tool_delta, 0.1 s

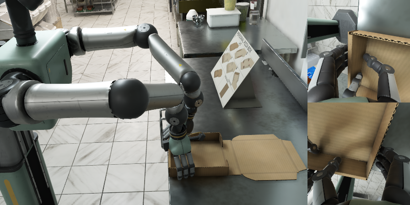R 51 781 874, 5 100 7, 25 5 -97, 89, tips 0 -54 145, 23 52 147, 0 53 147, -23 53 146. L 29 785 993, -36 93 -1, 93 36 1, 28, tips 0 20 145, 23 -25 147, 0 -26 147, -23 -26 147. Base. Camera 812, -3 50 86, 100 6 0

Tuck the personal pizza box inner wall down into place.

R500500499500500499502t500497499i500500500m500500500r500499500 L500500505501500500495t500497500i500502499m500502500r500502500 B500500500
